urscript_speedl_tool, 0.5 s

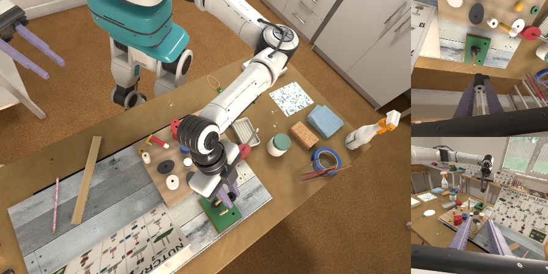R -337 464 393, 80 40 -45, -49 0 -87, 40. L 133 583 103, 41 87 -27, 57 -1 82, 24. Base. Camera 801, 10 90 43, 99 -11 0

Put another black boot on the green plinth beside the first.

speedl(in_tool([0.000, 0.000, 0.000, 0.00, 0.00, 0.00]), a=5) # right
rq_move(175) # right
speedl(in_tool([0.002, -0.026, 0.056, 0.08, 0.00, 0.14]), a=5) # left
rq_move(255) # left
set_base([0.000, 0.000, 0.000])
